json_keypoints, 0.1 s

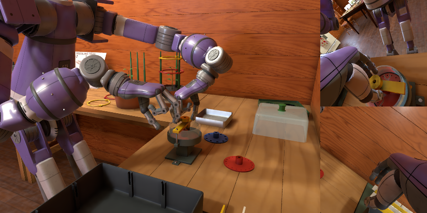R 518 -108 212, 47 8 -88, 87 15 47, 39, tips 15 20 124, 24 74 125, 6 74 126, -10 40 66. L 483 113 145, 0 -1 -100, 80 60 -1, 38, tips 15 -20 124, 24 -73 125, 6 -73 125, -10 -40 66. Base. Camera 779 -630 434, -45 84 -30, 88 47 -1
{"right": {"points": [462.6, -117.6, 317.4, 492.9, -111.9, 197.8, 544.0, -103.1, 225.6], "thumb": [14.6, 20.0, 124.4], "index": [24.2, 74.0, 125.3], "middle": [6.0, 73.9, 125.5], "ring": [-10.0, 40.4, 66.4]}, "left": {"points": [482.7, 114.0, 265.2, 505.7, 130.0, 145.0, 459.6, 95.0, 145.5], "thumb": [14.9, -20.0, 124.5], "index": [24.1, -73.2, 125.0], "middle": [5.8, -72.5, 125.3], "ring": [-10.0, -40.1, 65.6]}, "base": [0.0, 0.0, 0.000]}

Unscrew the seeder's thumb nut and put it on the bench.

{"right": {"points": [462.8, -117.6, 317.6, 492.8, -111.8, 197.8, 544.4, -103.0, 225.9], "thumb": [14.7, 19.7, 124.4], "index": [24.2, 74.2, 125.4], "middle": [6.0, 74.1, 125.6], "ring": [-10.0, 40.4, 66.5]}, "left": {"points": [482.6, 112.7, 265.2, 508.9, 117.4, 145.2, 456.4, 108.0, 145.2], "thumb": [14.9, -24.0, 124.5], "index": [24.1, -70.2, 125.0], "middle": [6.8, -68.5, 125.3], "ring": [-9.9, -40.1, 65.8]}, "base": [-0.2, -0.1, 0.000]}
